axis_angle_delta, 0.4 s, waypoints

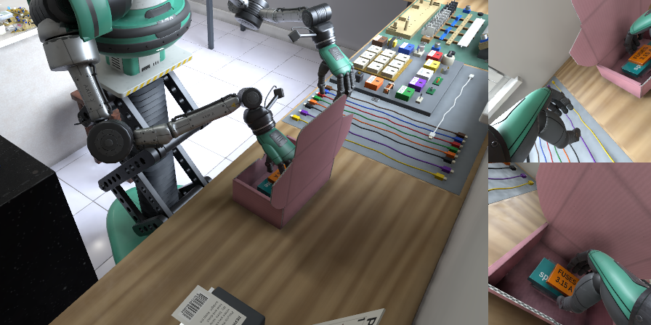R 486 -2 813, 0 -1 -100, 100 -4 0, 57, tips 15 10 124, 21 83 126, 4 82 125, -12 84 122, -28 86 109. L 462 281 903, 0 -1 -100, -97 25 0, 39, tips 15 -20 124, 21 -74 125, 4 -74 125, -13 -75 121, -28 -77 110. Base. Camera 846 -684 1535, -43 61 -67, 81 59 2

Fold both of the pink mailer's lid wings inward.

right position: -0.5 -2.0 6.6; rotation: 0.41 -0.37 0.83 0.3; gripper: 5.8; thumb: 0.0 0.0 0.0; index: 0.0 0.0 0.0; middle: 0.0 0.0 0.0; ring: 0.0 0.0 0.0; little: 0.0 -0.1 0.0
left position: 2.8 -2.1 1.0; rotation: -0.95 0.16 0.26 10.7; gripper: 3.4; thumb: 0.0 -0.1 0.0; index: 0.0 0.1 0.0; middle: 0.0 0.2 0.0; ring: 0.0 0.3 0.0; little: 0.0 0.2 0.0
base: 0.0 0.0 0.0
